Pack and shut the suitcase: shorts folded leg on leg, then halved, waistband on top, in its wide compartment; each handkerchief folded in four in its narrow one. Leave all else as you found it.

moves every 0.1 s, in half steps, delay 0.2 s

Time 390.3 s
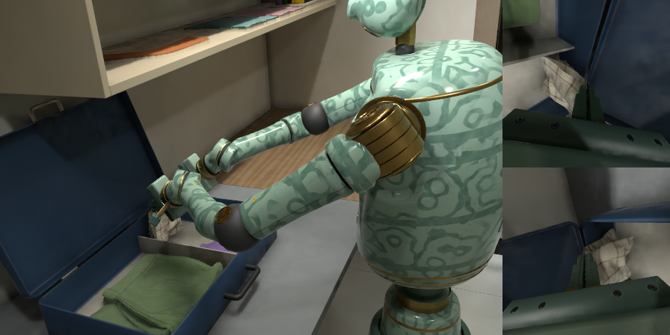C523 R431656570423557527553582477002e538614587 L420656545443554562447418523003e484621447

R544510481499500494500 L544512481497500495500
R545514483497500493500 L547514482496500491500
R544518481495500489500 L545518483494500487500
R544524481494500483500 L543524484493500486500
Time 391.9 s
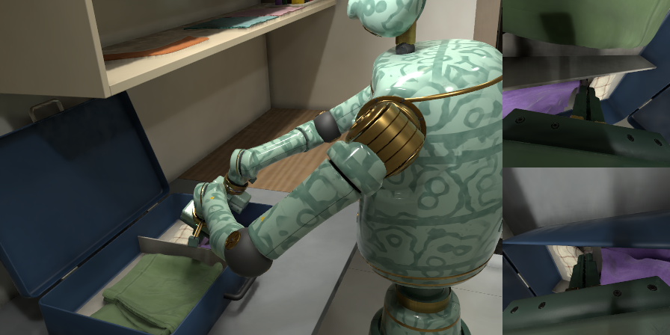C523 R458677559453587514581548466002e545621588 L447677534472582550419452534003e488626439

L502500499
hold
R502498499 L502500499
R507500497 L507502497
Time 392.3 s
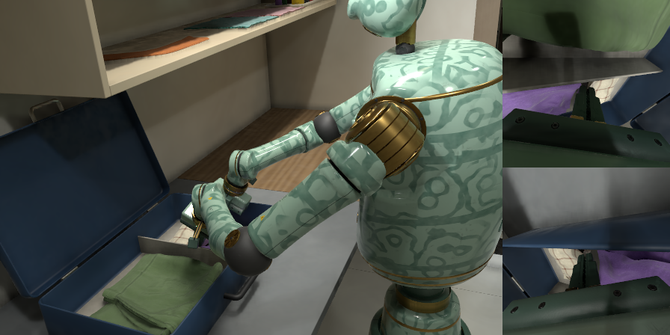C523 R458678559455588514581547465002e545621588 L447678533473583549419453535003e488626439

R513502494499500498500 L513502494
R516504492498500496500 L516504492499500498500
R519504493498500496500 L516504492498500496500
R517504494498500496500 L516504492498500496500
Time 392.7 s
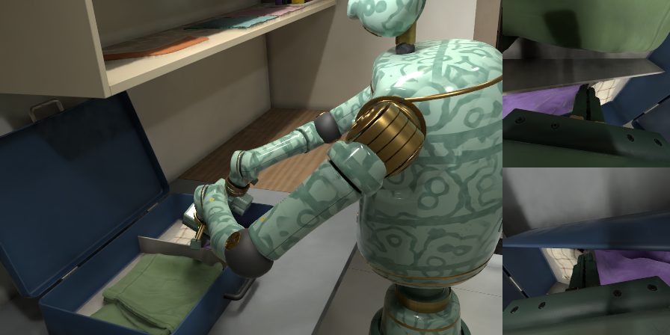C523 R460679558456589513582546465002e546622589 L450679532473583549418454535003e488627438

R514502496498500496500 L515502495498500496500
R507502497 L510502498
R504500498
hold
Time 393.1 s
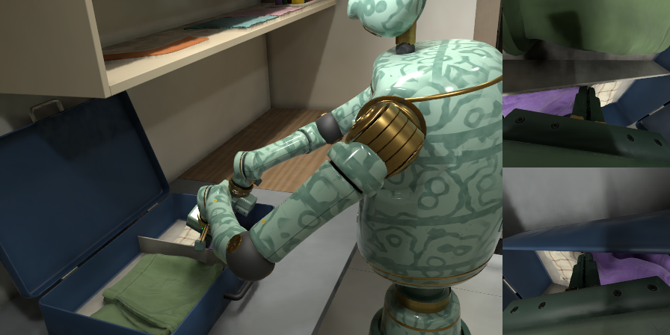C523 R463680557458590512583544465002e547622589 L452680531475584548417456535003e489627437

hold
R502500499500500500515 L502498499500500500514
hold
L502498499
R502498499 L504498500
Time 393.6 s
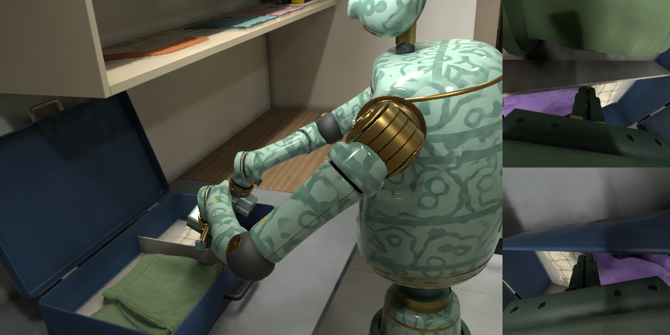C523 R463680557458590512583544465017e547623589 L452680531475585548417456535017e489627437

R504498498
R505496497 L505496497
R507494497499500498500 L507494497
R509490496498500496500 L509490496498502496500
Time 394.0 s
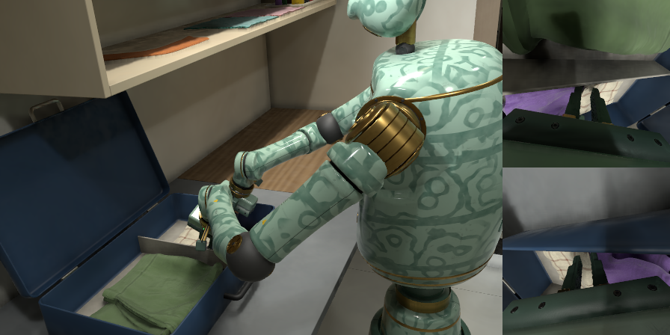C523 R464680556458590512583544465017e547623590 L453679531475585547417456535017e489628436

R512482497497500495500 L511484495497502495500
R514476496497500493500 L513474494497500493500
R513466494497500495500 L513464494497500493500
R513456494499500494500 L513456494497500495500
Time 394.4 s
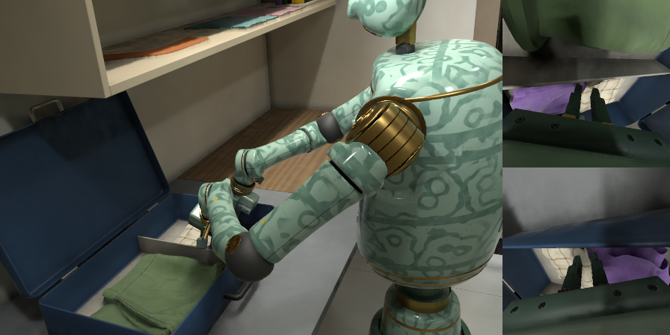C523 R466676555461592510584540464017e547621591 L455676530479586546416460536017e488626435

R514444496 L515446495
R514434493 L517434494
R518426491 L519426493
R522422490 L521422492
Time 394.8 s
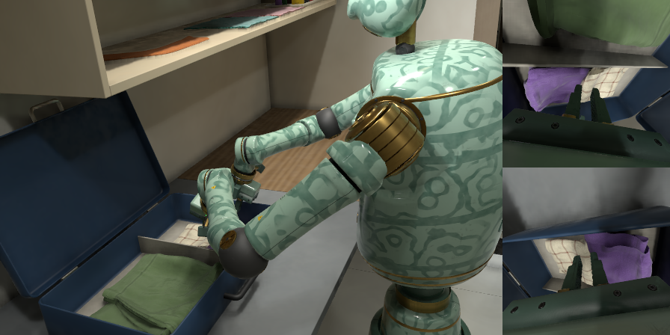C523 R468666554463593510585538464017e546617594 L458667529481587545415462537017e484622433

R526420490 L523420489
R528418489 L530418488
R530420488 L533420486
R532422487 L533424486
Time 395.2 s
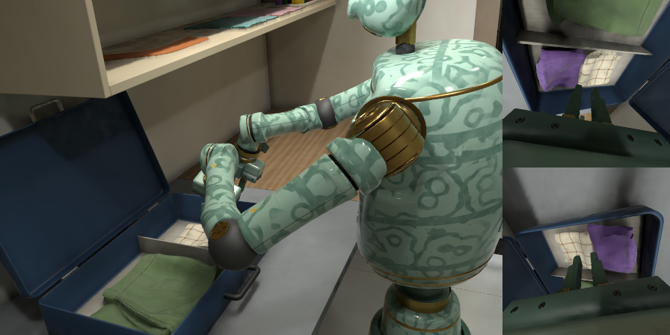C523 R474648552463592510585538464017e544610598 L463647527480587546415462536017e480615431

R533428485 L533428486
R531436485 L532436487
R526450490 L526450490
R521464492 L521466492
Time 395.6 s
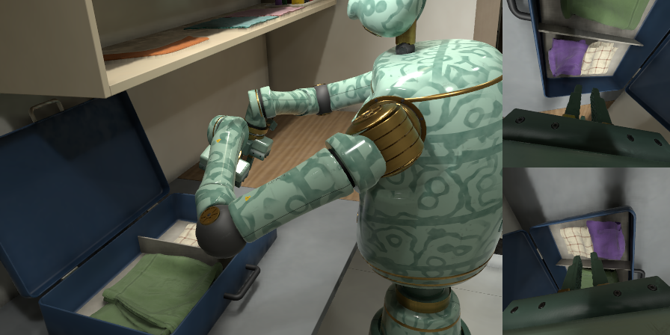C523 R480634549463592510585538464017e542599601 L469634524480587546415462536017e476606430

R511482495 L512482497
hold
hold
hold
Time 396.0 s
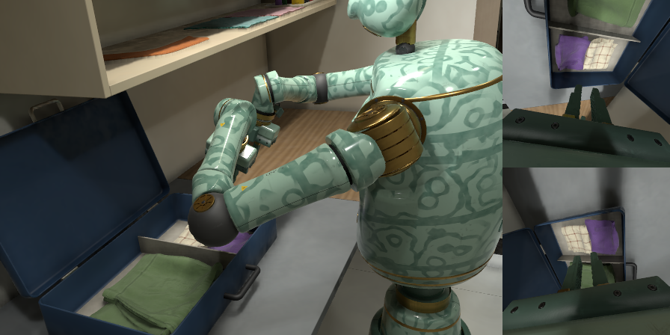C523 R484628548463592510585538464017e541595602 L473627523481587545415462536017e475603430

B500500499
B499501493
B498504481
B498506467
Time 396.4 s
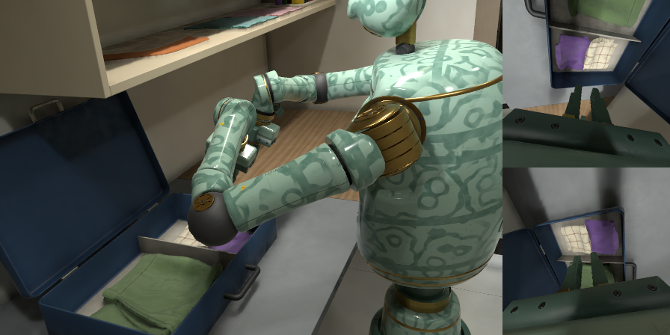C523 R484628549464593511585537463017e542595602 L473628524481587546416462538017e475603430

B497508455
B496511444
B495513435
B494513429
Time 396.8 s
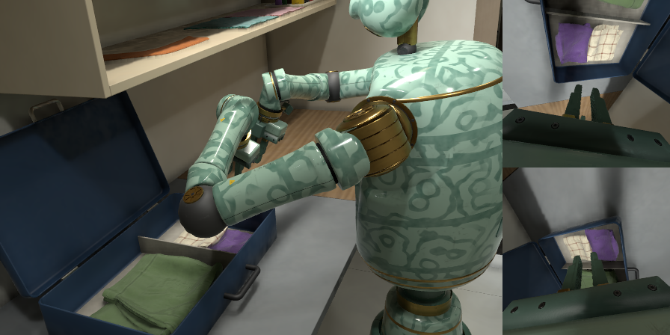C523 R494628559466593516579537451017e557595603 L479628536488587548422462550017e468603441

R502498499 B494514426
B494514424
B495514425
B495513430
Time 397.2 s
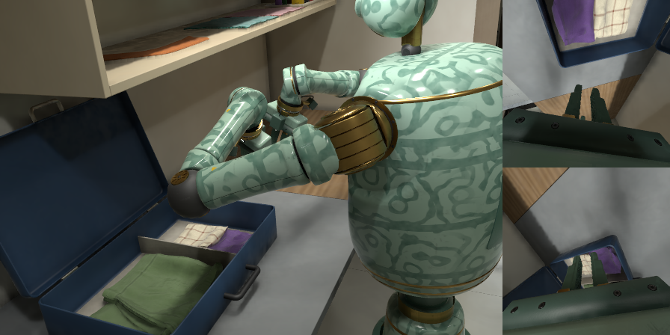C523 R509628570469593522567537436017e582595600 L490628550498587549433462564017e460603462

B495512437
B496510447
B497508458
B498506471
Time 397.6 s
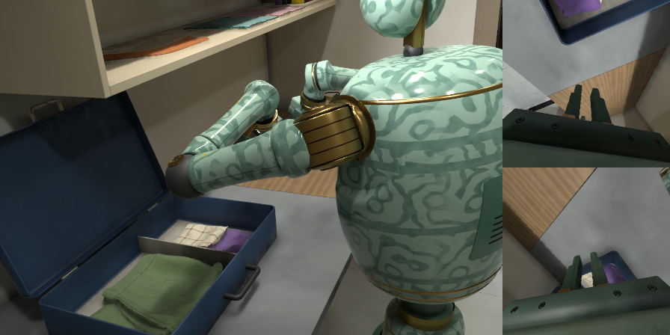C523 R526628577474593527554538425017e603595593 L504627561507587549446462575017e457603481

B499503483
hold
hold
hold
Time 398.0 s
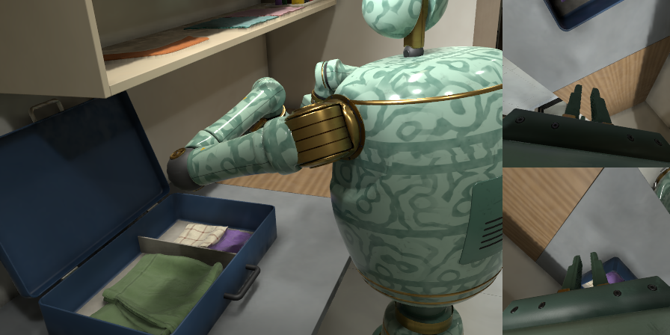C523 R531628579476593529550538422017e609595590 L508627564510587548451462578017e457603487

hold
R501494497e501486502 L501494497
R502484499e506456504 L502484499e494468496
R502468499e510430502 L502468499e495442494
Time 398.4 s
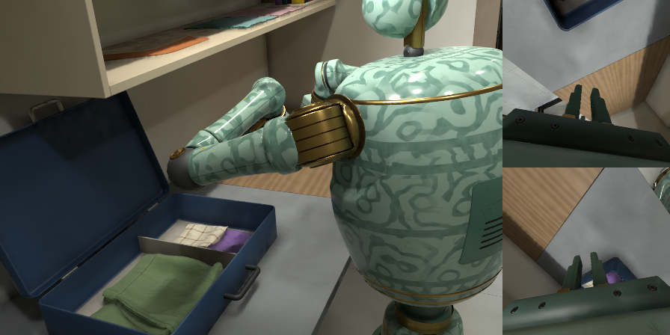C523 R531627579476593529550537422017e609594591 L508627564510587548451462578017e457603486

R502454499e510418498 L501454497e496430491
R501444497e507414497 L501446497e498426492
R502442499e507416497 L502444499e499428494
R500450500e506428495 L500450500e502438495
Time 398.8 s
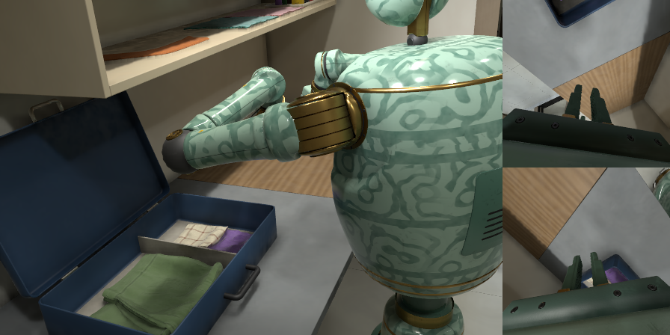C523 R531618579476593529550538422017e611577591 L508618564510587549451462578017e456589485

R500456500e506438493 L500454500e502444495
R500460500e506444493 L502458499e502448495
R502458499e506446493 L502460499e502450495
R502460499e504446494 L499462498e502450495
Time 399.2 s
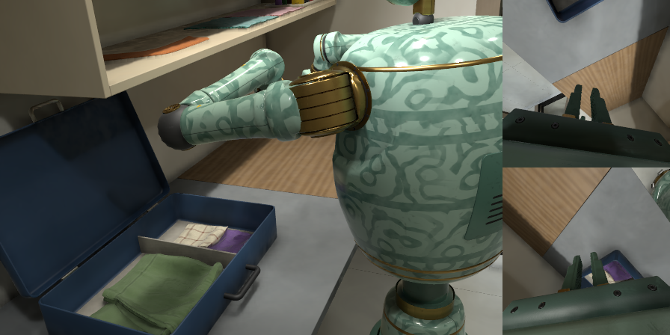C523 R531608579476593529550538422017e612562589 L508608564510587549451462578017e457576484

R500464500e504450494 L500464500e502454495
R499466498e504450494 L500464500e502454495
R499470498e504452494 L502472499e504458494
R500482500e503464496 L500484500e502468495
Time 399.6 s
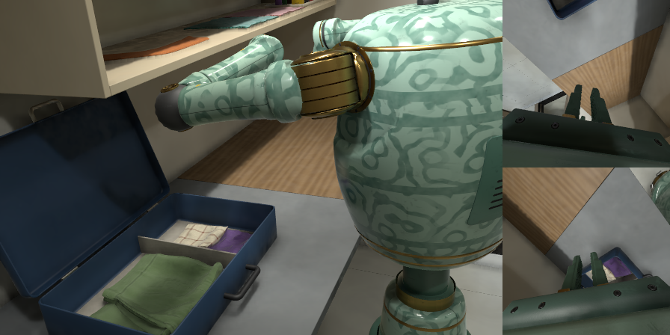C523 R531600579476593529550537422017e612551588 L508600564510587548451462578017e457566483

Re502484499
hold
hold
hold
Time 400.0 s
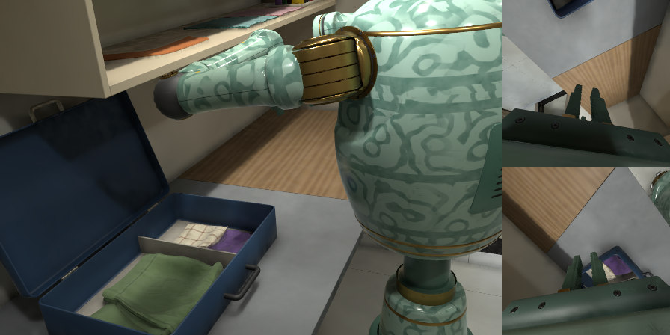C523 R531599579476593529550537422017e613547588 L508599564510587548451462578017e457562482

R504498498500500500540 L498498496
R512500503500500500540 L485504496503496505500
R525502506500500500540 L470512497507494510500
R536504510500500500523 L459516497508492512500
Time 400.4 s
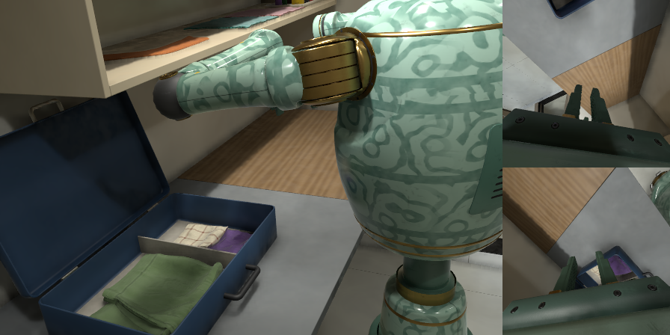C523 R533599580476593529550537422070e614547588 L505599564507586550450460577017e457562482

R543506511 L454516495509490514500
R548508513 L446514494510488515500
R553508513 L441514493510488517500
R557510513500500500500 L436516491510488517500
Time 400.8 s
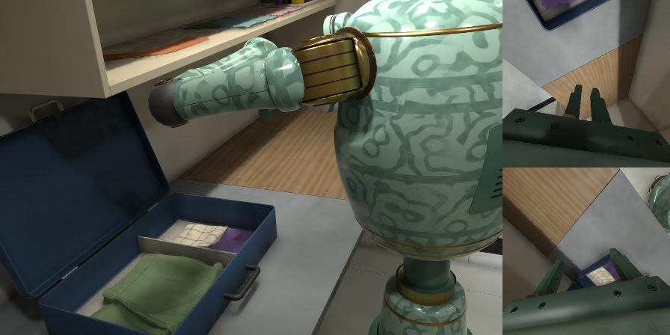C523 R541600582476593529550538422080e623548589 L496602564496583555449451571017e455564476

R561512513 L433514490511486519500
R564512514 L430512487512486521500
R566512513 L425508487512486521500
R565514511 L422506484514484520500
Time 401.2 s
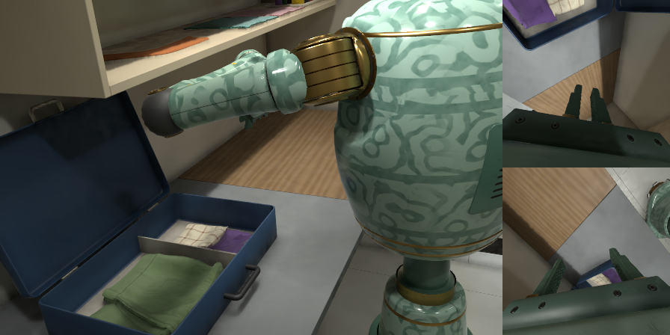C523 R553602585475592529550538422080e637550588 L482605562479577561451438561017e453567468

R564516509 L418502481515484522500
R563516508 L418500477514484524500
R563516508 L415498474514484524500
R559516507 L414496472516482524500
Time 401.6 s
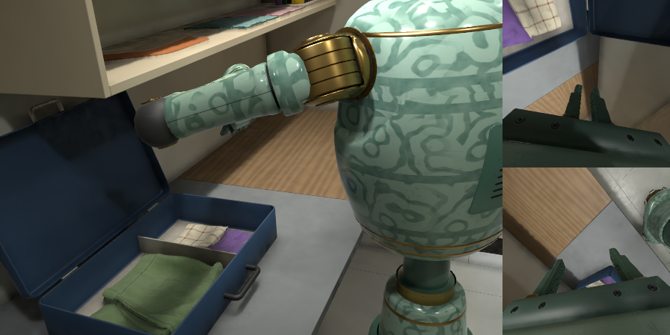C523 R567606587475592529550538422080e652552585 L464606558461566564455425549017e451569459

R556516507 L413492470516482524500
R549514506 L412490469516482524500e496494460
R546514503 L411486467516482524500
R538512502 L411482462514482524500
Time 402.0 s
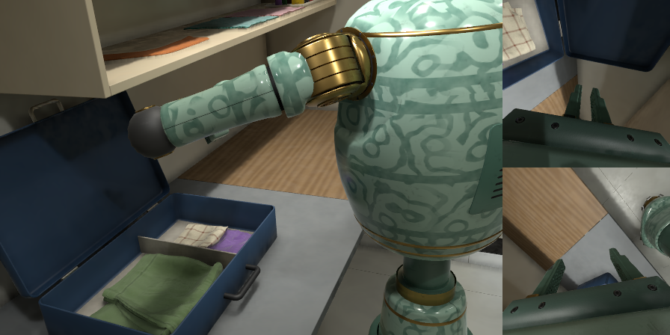C523 R580610588475593529550538422080e665553580 L443605551440548565465412533017e450569450

R529508502 L413478462514482524500
R516504501 L415472461516482525500
L419468459516484524500
L420464458514484524500
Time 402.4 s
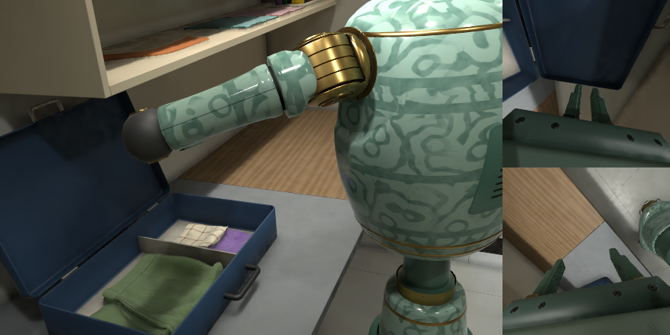C523 R586611588476593529550538422080e671553576 L426601544427531561477405520017e450568442

L421462455514482524500
L424460456516482524500e500488480
L427460457515484522500
L431458462513484523500
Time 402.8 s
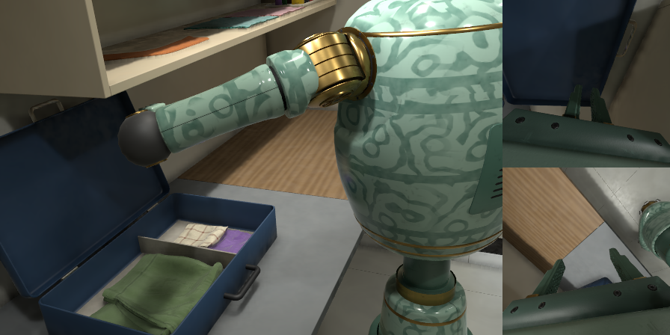C523 R585611588476593529550537422080e671553576 L407591534415508553494400506017e450566436

L437456466512484521500
L444456471511486519500
L449460476511486519500
L453468485510490515500
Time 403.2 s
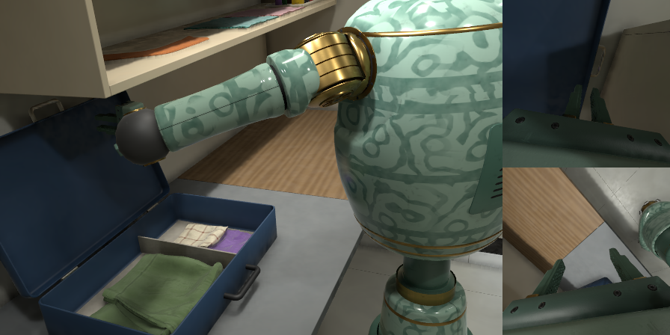C523 R585611588476593529550537422080e671553576 L395583528411493544507400498017e450566435

L456478492506494508500
L460486499504496503500
L465492506501498502500
L469494508
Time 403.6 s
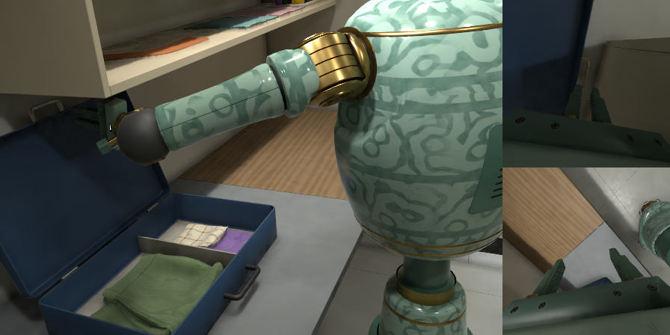C523 R585611588476593529550537422080e671553576 L384578526409484538515401494017e450566437

L473496508
L484498503
hold
hold
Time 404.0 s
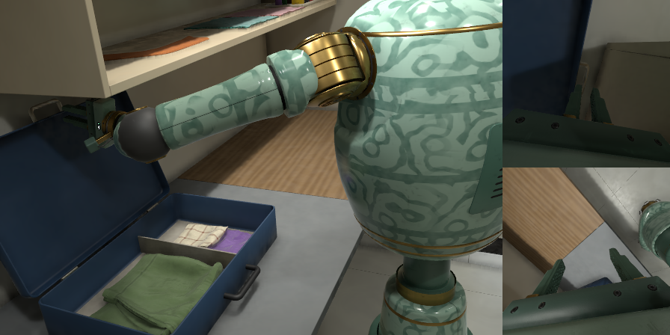C523 R585611588476593529550537422080e671553576 L379578528409484538515401494017e450566440

hold
hold
L499498503500500500497
L495496504499500498500
L494494507
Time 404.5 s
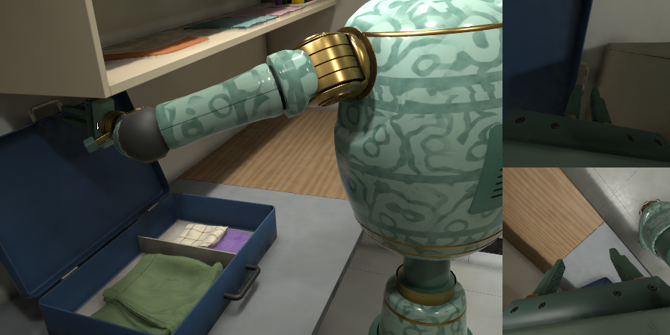C523 R585611588476593529550537422080e671553576 L379578528409484538515401494014e450566440

L494494507500500496500
L494494507
L492494506499500498500
L492496506499500498500
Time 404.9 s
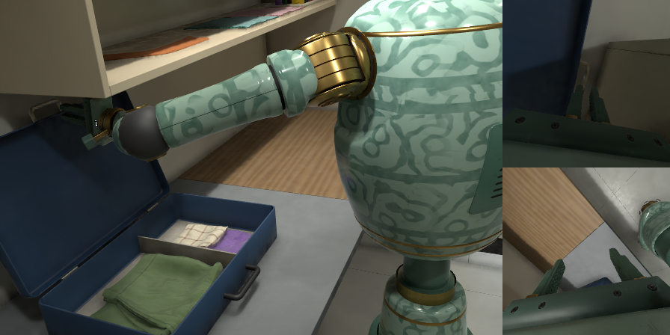C523 R585611588476593529550537422080e671553576 L378577530409486538513401494014e450566442

L493496508498500496500
L495496509
L494496507499500498500
L493498508499500498500e498492510
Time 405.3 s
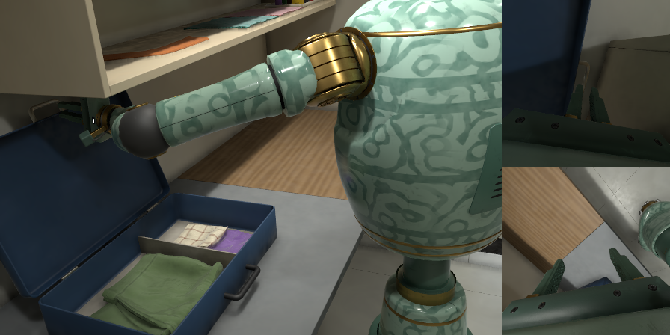C523 R585611588476593529550537422080e671553576 L376576531408488538511401495014e449566444

L492498506499500498500
L492496506499500498500
L492498506499500498500
L492498506499500498500
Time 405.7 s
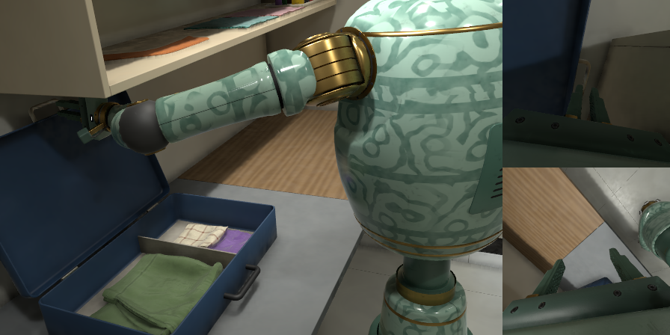C523 R585611588476593529550537422080e671553576 L374575533408489538510401496014e449565446

L493498508498502496500
L492498506
L492498506
L492498506
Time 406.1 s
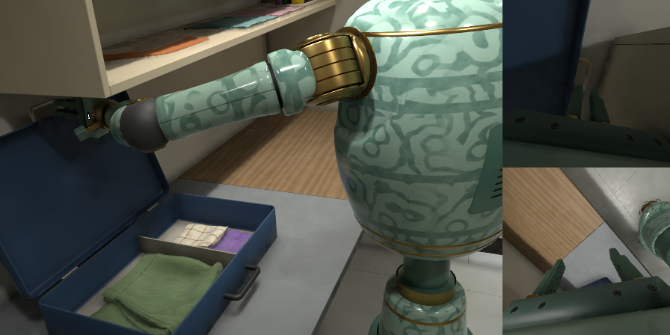C523 R585611588476593529550537422080e671553576 L373575535408491539508400497014e449564447

L491498504
L491498504
L491498504
L495498504
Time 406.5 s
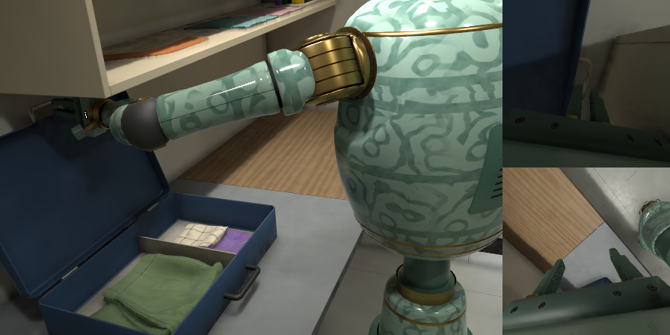C523 R585611588476593529550537422080e671553576 L371575536408491539508400497014e449564449

hold
hold
hold
L497498499
L494498501
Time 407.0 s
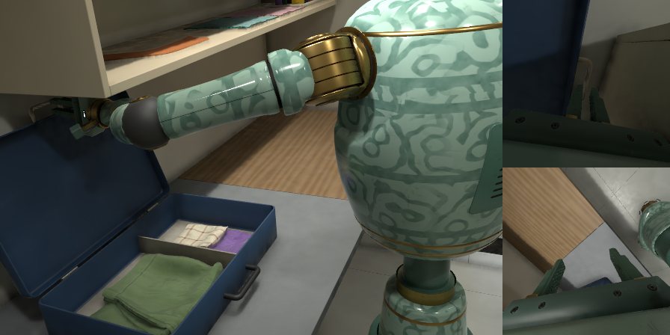C523 R585611588476593529550537422080e671553576 L370575537408491539508400497014e449564450

L491498504
L491498504
L490498502
L491498504
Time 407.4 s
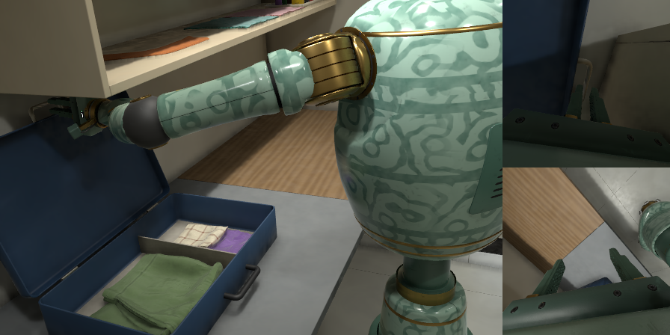C523 R585611588476593529550537422080e671553576 L368575537408491539508400497014e449564452

L490498502
L491498504
L490498502
L491498504
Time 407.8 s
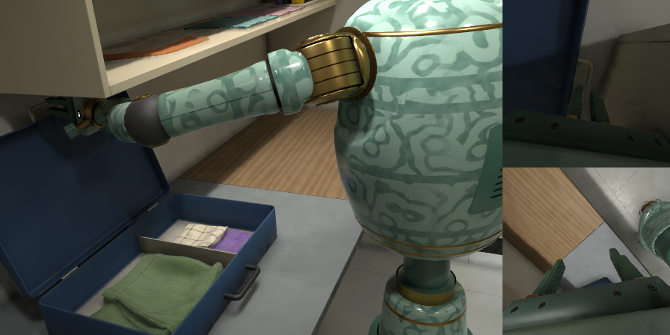C523 R585611588476593529550537422080e671553576 L366574538408491539508400497014e449565454

L489498505
L489498505
L490498502
L490498502
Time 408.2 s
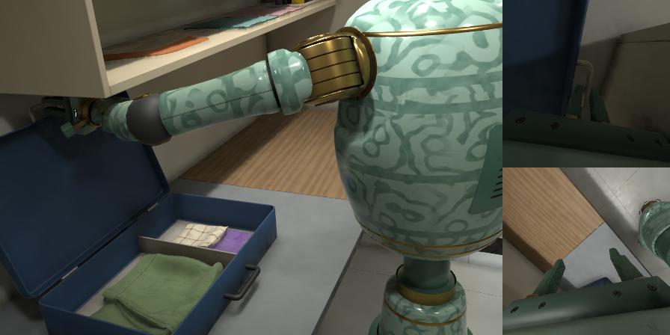C523 R585611588476593529550537422080e671553576 L363574539408491539508400497014e450565456

L490498502
L490498502
L491498504
L491496504
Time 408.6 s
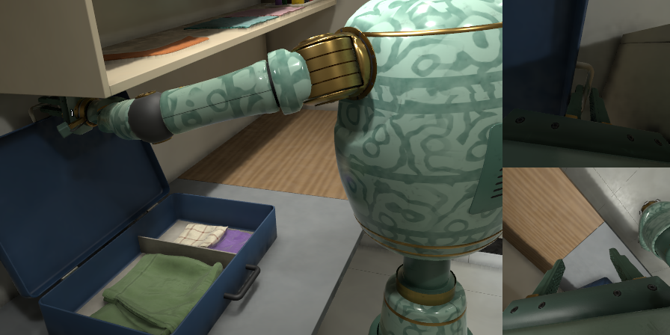C523 R585611588476593529550537422080e671553576 L361574540408491539508400497014e450565459

L493498503
L496498500
hold
hold
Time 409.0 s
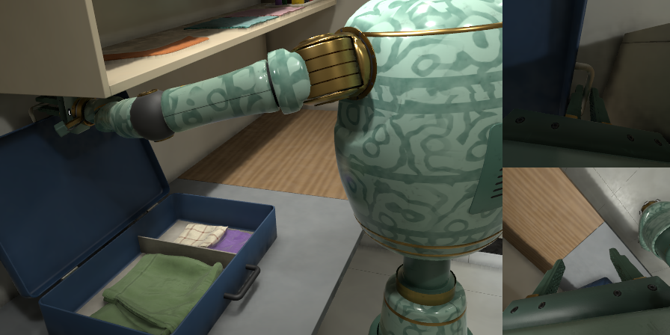C523 R585611588476593529550537422080e671553576 L360574541408491539508400497014e450564461

L497498499
L494498501
L491498504
L493500503
L496500502
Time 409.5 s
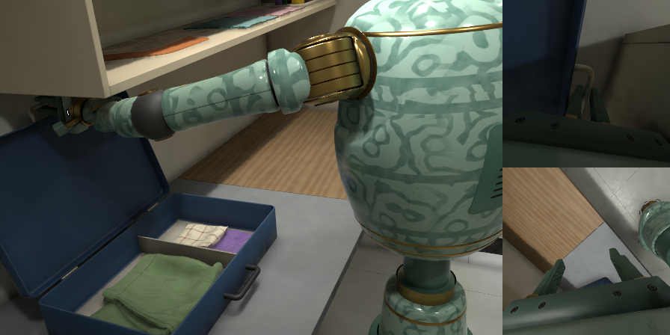C523 R585611588476593529550537422080e671553576 L358574541408491539508400497014e451564462

hold
hold
L502498499500500500495
hold
L500498500500500500497
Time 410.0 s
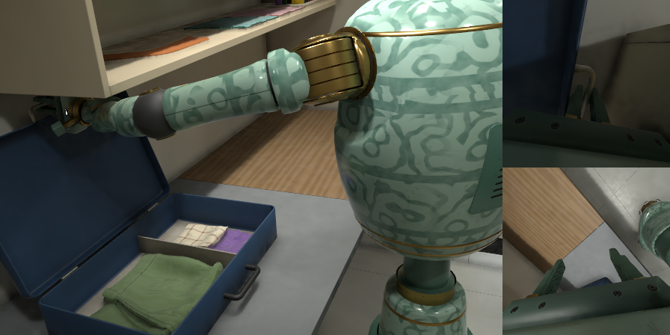C523 R585611588476593529550537422080e671553576 L358574541408491539508400497014e451564463

hold
L500498500502500499497
L500498500502500499497
L500498500502500499497
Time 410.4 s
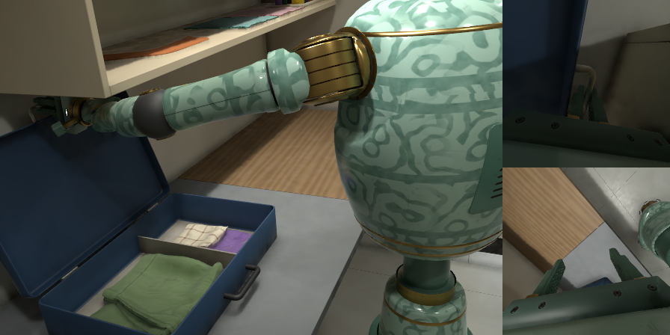C523 R585611588476593529550537422080e671553576 L358574542408492539508400497010e451564463

hold
L500498500502500499497
L500498500502500499497
L500498500503500501497
L500498500503500501497
L500498500502500499497
L500498500502500499497
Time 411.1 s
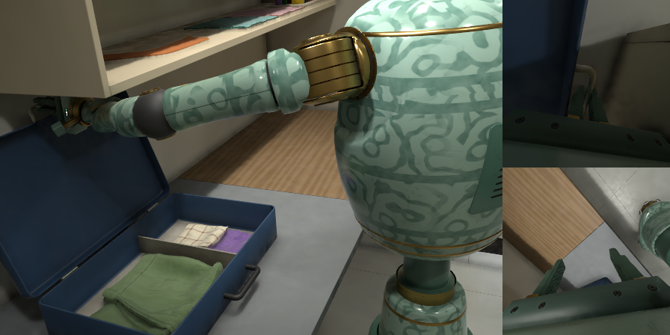C523 R585611588476593529550537422080e671553576 L358574542408491539508400497010e451565463

L500498500502500499497
L500498500502500499497
L500498500502500499497
L502498499502500499497
L505494497505500502497
L511492495506500504497
L518490491508498507500
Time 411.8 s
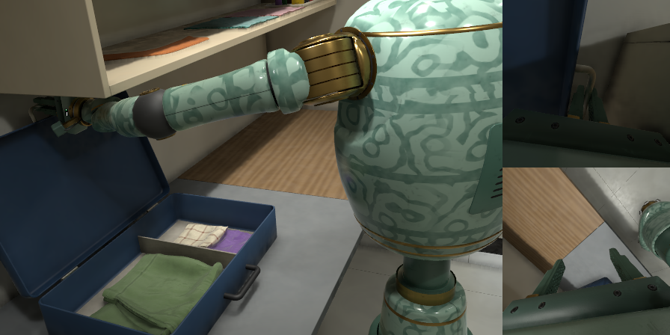C523 R585611588476593529550537422080e671553576 L358574541408491539508400497010e451565463

L522488490507498510500
L526486490507500510500
L530486488508500512500
L533484486509502514500
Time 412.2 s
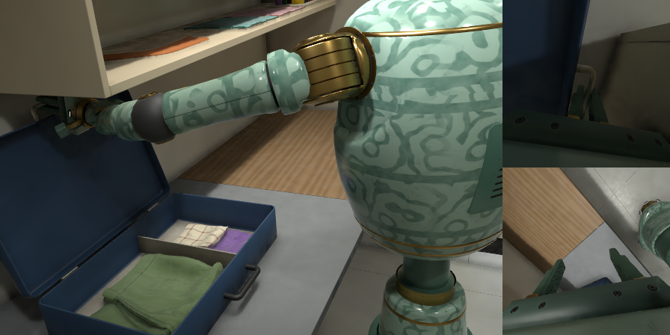C523 R585611588476593529550537422080e671553576 L361573540409485538514401494010e451566459

L535484486507502514500e497500475
L535486486506500513500
L537486485508500512500
L537486485508502512500
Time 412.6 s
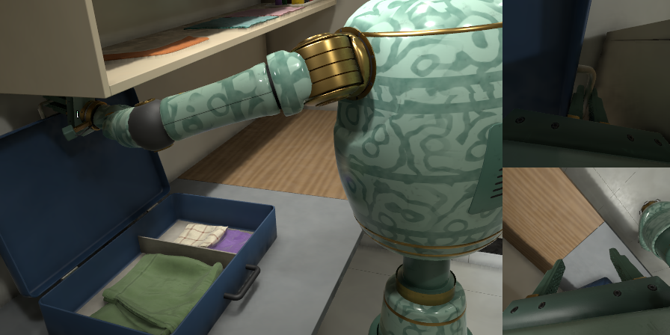C523 R585611588476593529550537422080e671553576 L368570537411474538524403490010e450567454

L539486484508502512500
L539488484508502512500
L541488483508502512500
L541490483505502511500
